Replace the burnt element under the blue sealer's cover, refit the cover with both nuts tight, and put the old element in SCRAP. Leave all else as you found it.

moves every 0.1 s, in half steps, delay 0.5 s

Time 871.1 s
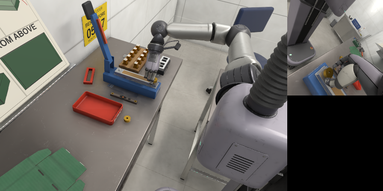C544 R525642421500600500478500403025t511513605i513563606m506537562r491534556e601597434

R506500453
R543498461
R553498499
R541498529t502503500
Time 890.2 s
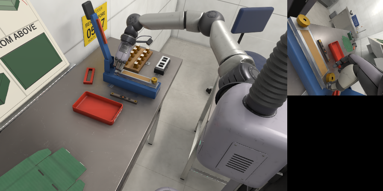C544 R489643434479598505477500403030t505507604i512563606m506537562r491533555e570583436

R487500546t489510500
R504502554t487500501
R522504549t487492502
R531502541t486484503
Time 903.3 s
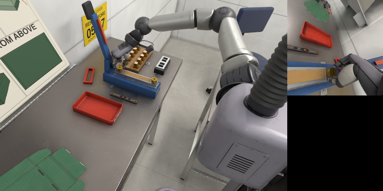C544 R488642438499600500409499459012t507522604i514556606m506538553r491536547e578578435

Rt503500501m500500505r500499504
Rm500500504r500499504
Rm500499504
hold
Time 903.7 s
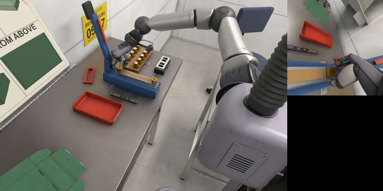C544 R488642439500600500409500460018t508518604i515560606m506537553r491536547e578578435

hold
R501498497500494500500
R501498497500470500500
R499498498500440500500
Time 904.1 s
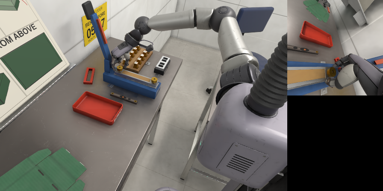C544 R488642438500600500409500460021t512516605i513562606m506537561r491534555e578578435

R500498500501416502500
R499498498501404502500
R498498496498400501500
R498498496498404501500
R498498496498428501500
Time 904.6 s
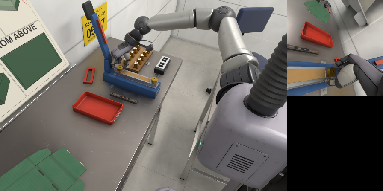C544 R488642438500600500410500456020t512516605i513562606m506536562r491533555e577578435

hold
hold
hold
hold
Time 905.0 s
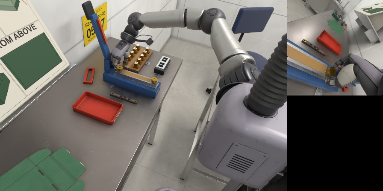C544 R488642439500600501445501417020t512516605i513562606m506536562r491533555e564581434

R501498497
Rt500505500i499494500
Rt500506500
Rt500506500i500493500
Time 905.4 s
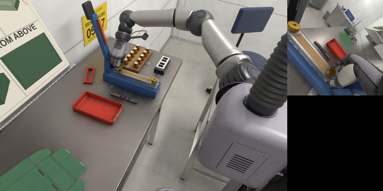C544 R488642438500600500466500406020t512516605i513562606m506536562r491533555e559582433

Rt500506500i501492500
Rt500506498i501492498
Rt502519494i503480493m500500498r500501498
Rt504530487i506470485m500500497r500500497
Rt504533485i507468483
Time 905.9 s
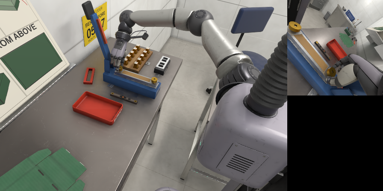C544 R488642438500600500467500406015t512520605i512558606m506536562r491533555e559582433

Rt503533485i507467483m500500497r500500498
Rt502532485m500500497r500500498
R503498496500502500500r500500498
R501498497500516500500m500500497r500500498
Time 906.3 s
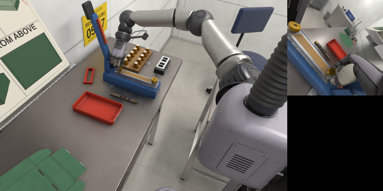C544 R488642438500600500467500406010t513522605i512555606m506536561r491534554e559582433

R501498497500534500500
R504498498500550500500t501532485m500500497r500501498e551498513
R502498499500558500500
R501498497500560500500
R499498498500560500500t506532486m500501499r500501498
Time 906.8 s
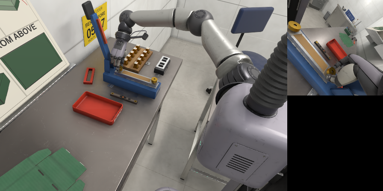C544 R488643438500600500466500406009t514524604i513554605m506536557r491534551e559582433

R499498498501560502500
R500498500501560502500
R500498500501562502500t511531485m500501499r500501499
R500498500500558500500
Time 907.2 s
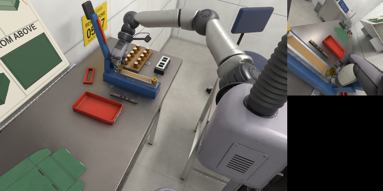C544 R488643438500600500447500415009t510524604i513554605m506536554r491534549e565582434

R500498500500544500500t514531486
hold
Rt517531486
hold
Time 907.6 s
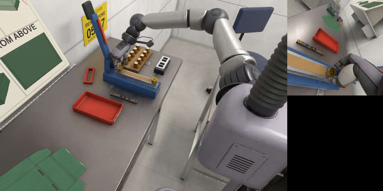C544 R488643438500600500423500436008t506525604i513554605m506537553r491535547e573580435

Rt519532485i505470484
hold
Rt516525490i503476489
Rt506509498i501491497
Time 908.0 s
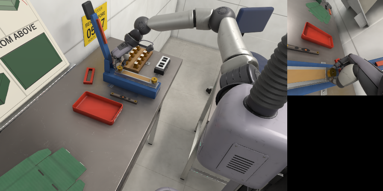C544 R488643438500600499409500458008t503525603i514552605m506538552r491536547e577579435

Rt500499500i500501500
Rt500498500i500502500
R501498502t500497500i499503500
Rt500496500i500503500
R500498500t504492501i499507500m500499504r500499504
Rt507494501i498508499m500498506r500497505
Rt507496501i498504499m500499507r500498506
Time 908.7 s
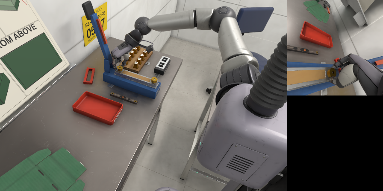C544 R488643438500600499409499459010t503524603i515555606m506538552r491536547e578578435

Rt505499501m499500505r500499505
Rt503500500m499500504
Rt502500500i500499500r500500502
hold
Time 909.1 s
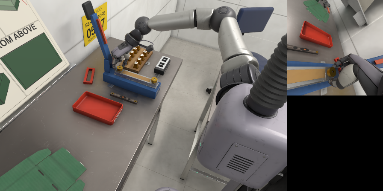C544 R488643439500600500409500459016t504520603i515559606m506538553r491536547e578578435

Rr500500501
hold
hold
R501498497500496500500
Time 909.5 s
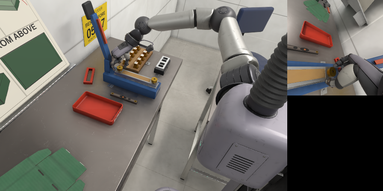C544 R488642439500600500409500459021t512516604i513563605m505536562r491534555e578578435

R501498497500468500500
R501498497500438500500
R499498498500412500500
R499498498500398500500
R498498496500394500500
R498498496499398503500
R498498496499424503500
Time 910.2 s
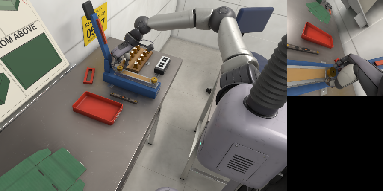C544 R488642438500600500412500453021t512516604i513563605m505536562r491534555e577578435

R500498496
R501498497500480500500
hold
R501498497
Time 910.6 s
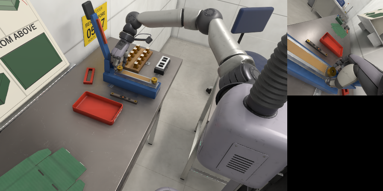C544 R488642439501600501453501412021t512516604i513563605m505536562r491534555e563581434

hold
Rt501504500i500497500
Ri500496500
Rt501504500
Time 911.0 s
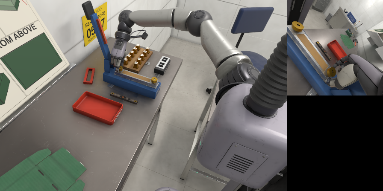C544 R488642439500600500471500404021t512516604i513563605m505536562r491534555e557582432

Rt500504500i500496500
Rt500504500
Rt500504500i500496500
Rt500499500i500496500
Rt500505499i500496499
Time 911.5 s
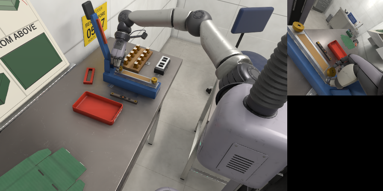C544 R488642438500600500472500404017t513519604i513560605m505536562r491534555e557582432

Rt501518495i502484495m500500499r500500498
Rt503530488i504474489m501500497
Rt504532486i505471487r500500497
Rt503532486i504471486m500500497
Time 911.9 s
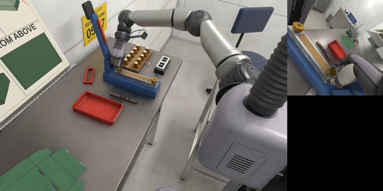C544 R488642438500600500472500404013t513521605i513557605m505536562r491534555e557582432

R498498496500504500500t502528488i503474488m500500497r500500498
R498498496500520500500t503530486i504471486r500500498
R499498498500538500500m500500497r500500498e539500512
R499498498500552500500r500500498
R497498499501560502500m500500498r500501498
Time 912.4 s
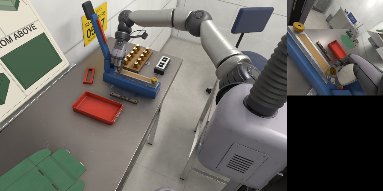C544 R488643439500600500472500404008t514525604i514555605m506536559r491534552e557582432

R496498500501564502500
R496498500501566502500
R494498501501568502500m500501499r500501498
R492498502501568502500t509530486
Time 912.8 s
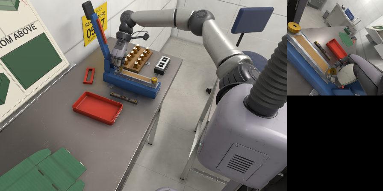C544 R489643438500600500458500409008t513525604i514555605m505536555r491534550e562582434

R492498502501566502500
R491498504501564502500
R492498506501548502500t514530486i502474487m500501499r500501500
Rt511529487
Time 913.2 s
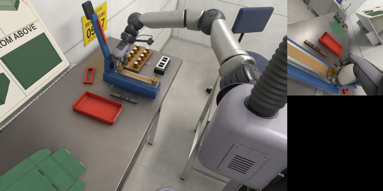C544 R489643438500600500430500428007t508526603i516554605m505536554r491535548e571581435

hold
hold
R491496509501504502500
hold
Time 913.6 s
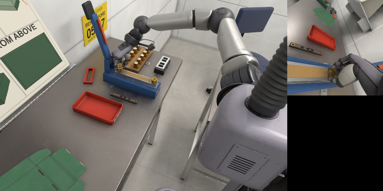C544 R489643437501600500413501451006t505526603i516552604m505537553r491536547e576579435

Rt512529487i502475487
Rt511521493i501482492m500499502r500499501
Rt510504500i499497499m500498506r500498505
Rt509492502i496509501m500500507r500499506
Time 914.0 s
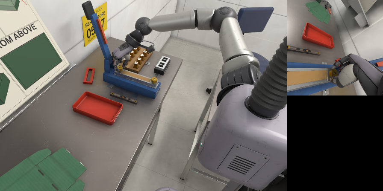C544 R489643437500600500409500458006t503526603i516552604m505538553r491536547e578579435

Rt508490501i494511501m500500508r500499505
Rt506491500i496509500m500500505r500499504
R501498497t502495500i498505500
Rt500499500i500501500
Ri500499500
hold
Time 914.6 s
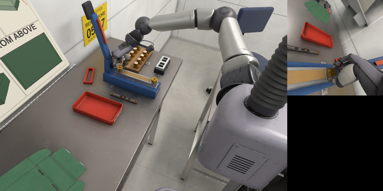C544 R488642438500600500409500459011t508523604i516556605m505537558r491535551e578578435

Ri500499500
hold
R501498497500494500500
R501498497500466500500
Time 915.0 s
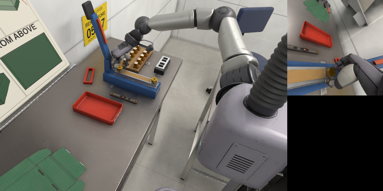C544 R488642439500600500409500459022t513515604i512563605m505537563r491534555e578578435

R499500498500432500500
R500500500500404500500
R499498498500390500500
R498498496500384500500
R497498495498382501500
R497498495498382501500
R500498496498388501500
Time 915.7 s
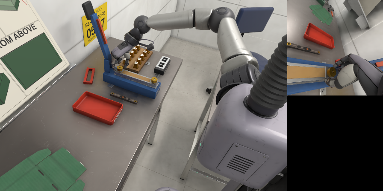C544 R488642439500600500418500442021t513516604i512563605m505537563r491534555e573580435

R500498496498418501500
R500496496500452500500
hold
hold
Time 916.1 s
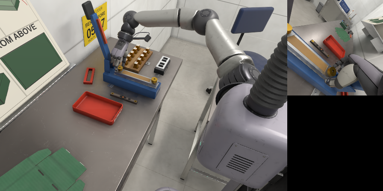C544 R488643439500600501459501409021t513516604i512563605m505537563r491534555e561582433

hold
hold
R501498497500500500500t500504500i500496500
Rt500505500i500495500
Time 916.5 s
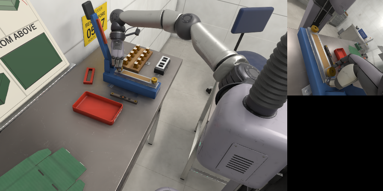C544 R488643438500600500508500400021t513516604i512563605m505537563r491534555e546585428

Ri500495500
Rt500504500i500495500
Rt499504500i500495500
Rt500504500i501495500
Rt500500499i500498500
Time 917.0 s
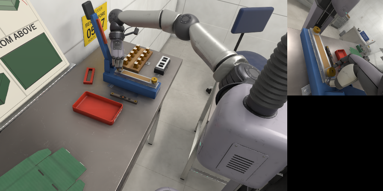C544 R488642438500600500510500401019t513517604i512561605m505537563r491534555e546585428

Rt501512497i502487496m500500499r500500499
Rt502524492i504476490m500500497r500500497
Rt504532486i506469484
R502498499m500500497
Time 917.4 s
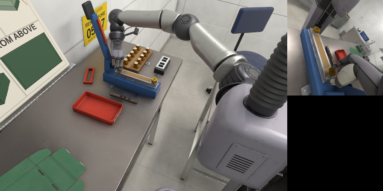C544 R488642438500600500510500401012t513522605i512556606m505537563r491534555e546585428

Rt503531486i505469484m500500497r500500498
Ri506469484r500500498
R501498497500508500500m500500497r500500498
R502498499500518500500
R502498499500526500500m500500497r500501498
R502498499500528500500
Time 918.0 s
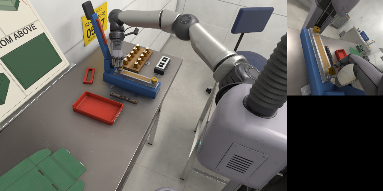C544 R488642438500600500510500400009t513524604i513554605m506537560r492534552e546585428

R501498497500530500500e532498516
R499498498500530500500t506531486m500501498r500501498
R499498498501530502500
R499498498501530502500
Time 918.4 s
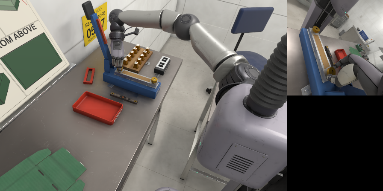C544 R488642438500600500507500400009t513524604i513554605m506537556r492534550e547585428

R499498498501530502500
R499498498500532500500t510531486r500501500
R497498499500532500500
R497498499500532500500
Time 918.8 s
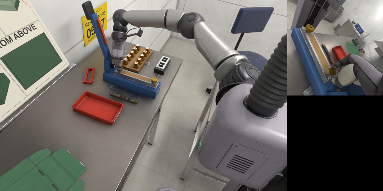C544 R488642438500600500489500401009t509524604i513554605m506537553r491535548e552584431

R498498501500532500500
R498498501500530500500t513531485
R498498501500532500500
R498498501503532501500t516531485
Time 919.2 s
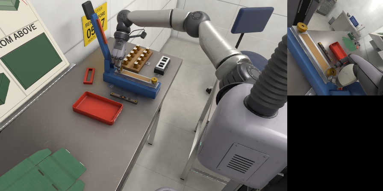C544 R488642438500600500476500403009t508524604i514554605m506538553r491536547e556583432

R498498501503532501500
R498498501501532502500
R498498501500532500500t518531485
R498498501500532500500
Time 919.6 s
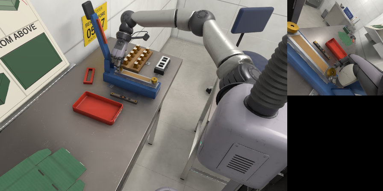C544 R488642438500600499460500408008t506525603i514553605m506538553r491536547e561582433

R498498501500532500500t519532485
R499498503500534500500
R499498503500534500500t520532484
R499498503503532501500
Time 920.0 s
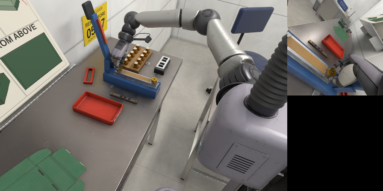C544 R488643438500600500445500417008t505525603i515553605m506538553r491536547e566581435

R499498503503524501500t521533484
hold
Rt518531484i506472486
hold
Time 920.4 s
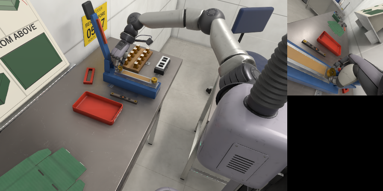C544 R488642438500600499434500425008t505525603i515553605m506538553r491536547e569581435

hold
Rt513524490i504478491
Rt505508498i501492498
Rt500499500i500501500
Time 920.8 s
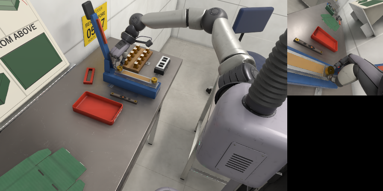C544 R487642440499600500424500435006t511526604i513553605m506538553r491536547e572580435

Rt501498500i500502500
R505498493499500498500t502497500i500502500
Rt503497500i500503500
Rt503492500i500507499m500499504r500499504
R501500497t503492500i500507499m500500505
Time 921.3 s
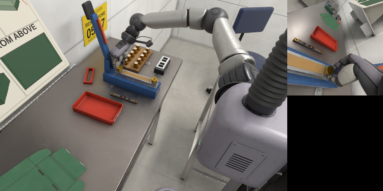C544 R487642439499600500423500436008t510525604i513554605m506538553r491536547e572580435

Rt501496500i500504500m500500505r500499504
Rm500500505r500499504
Ri500499501m500500504r500499504
Ri500499500m500499504r500499503
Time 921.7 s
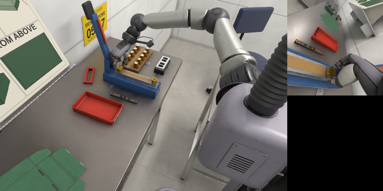C544 R488642439500600500423500436014t511521604i513558605m506538553r491536547e572580435

hold
hold
R501498497500496500500
R501498497500470500500
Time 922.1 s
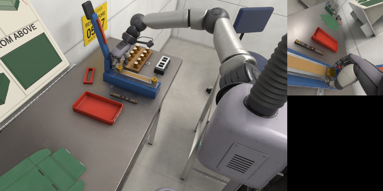C544 R488642439500600500423500436022t512515604i513563605m506537558r492535552e572580435

R499498498500440500500
R499498498500416500500
R499498498500404500500
R498498496500400500500
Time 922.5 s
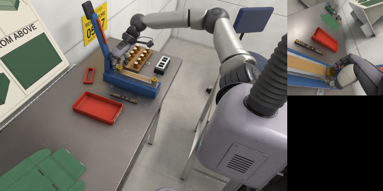C544 R488643439500600500424500436021t512515604i513562605m506536562r492534555e572580435

R500498496498404501500
R500498496498430501500
hold
R503498496500482500500
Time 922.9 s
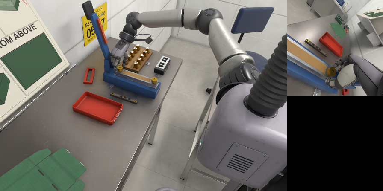C544 R488643439500600500451500413021t512515604i513562605m506536562r492534555e563581434

hold
hold
R501498497
hold
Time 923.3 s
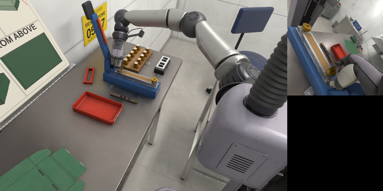C544 R488643439500600499491499400021t512515604i513562605m506536562r492534555e551584430

hold
Rt500504500i500496500
hold
Ri500496500
Rt500503500i500496500
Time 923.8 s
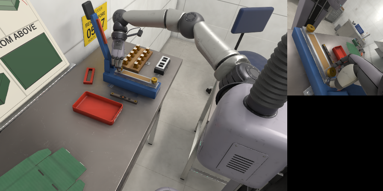C544 R488643438500600500494500400021t512516604i513562605m506536562r492534555e550584430

Rt500503500i500496500
Ri500496500
Rt500503500i500501500
Rt500503501i500501500
Rt500499500i500498499
Rt501511497i502486496m500500499r500500499
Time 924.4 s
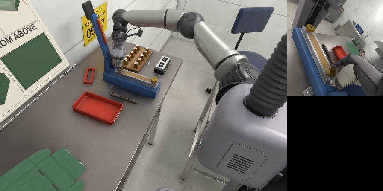C544 R488643438500600500494500400015t512519604i513558605m506536562r492534555e550584430

Rt502523491i504475490m500500497r500500497
Rt504531486i506469485
Rt503530487m500500497
Ri505469485m500500497r500500498
R501496497500510500500i506470485r500500498e514506506
R501498497500528500500m500500497r500500498e531502514
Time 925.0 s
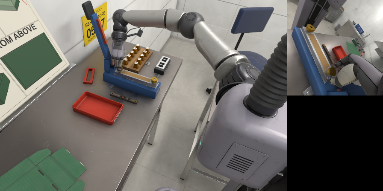C544 R488643438500600500494500400010t513523604i514555605m506536561r492534554e550584430

R502498499500544500500
R502498499501556502500m500500497r500501498
R499498498501560502500
R499498498501562502500
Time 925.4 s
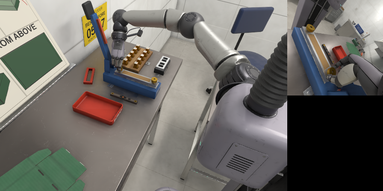C544 R488643438500600500494500400009t513524604i513554605m506536558r492534551e550584430

R497498499500562500500t509529487m500501499r500501498
R497498499500562500500
R498498501500562500500
R498496501500562500500t513529487i505471486m500501499
